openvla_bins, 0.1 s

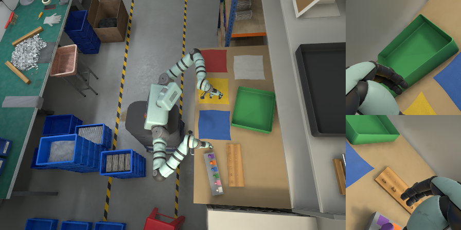R 221 219 1414, 12 36 92, 99 3 -14, 68, tips 13 -1 105, 18 80 106, 4 79 105. L 320 -132 1530, 13 36 92, -99 -2 14, 49, tips 12 -9 105, 18 -70 105, 3 -70 105. Base. Camera 1592, -13 -36 -92

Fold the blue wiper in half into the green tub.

136 119 132 128 128 128 194 128 129 128 128 127 128 128 127 128 129 136 130 128 129 128 163 128 128 128 128 128 128 128 128 128 128 128 128
